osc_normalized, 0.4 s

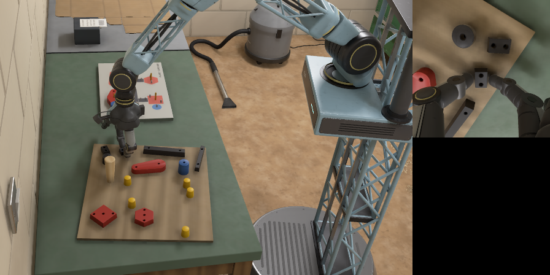R 756 140 893, 1 1 -100, 47 -88 0, 25, tips 0 -26 175, 30 122 159, 0 23 177, -30 122 159. Base. Camera 540 1535 2031, -3 -79 -61, -100 -3 9

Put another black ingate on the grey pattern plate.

[0.000, 0.000, 0.000, 0.000, 0.000, 0.000, 0.76, 0.000, 0.020, 0.004, 0.000, 0.024, -0.023, 0.000, -0.018, 0.006, 0.000, 0.041, -0.028, 0.000, 0.000, 0.000]
